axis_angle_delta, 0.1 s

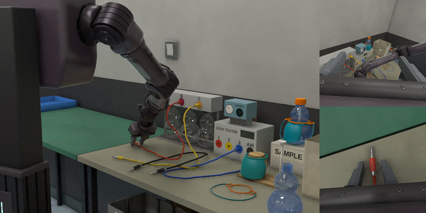R 626 27 16, 36 52 -78, 82 -57 0, 34. L 493 160 478, 15 -99 -7, -98 -16 13, 110. Base. Camera -958 -907 522, 87 45 -18, 46 -89 0

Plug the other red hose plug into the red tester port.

right position: 0.0 0.0 0.0; rotation: -0.09 0.11 0.99 0.5; gripper: 0.0
left position: 0.0 0.0 0.0; rotation: 0.72 -0.69 -0.02 0.1
base: 0.0 0.0 0.0
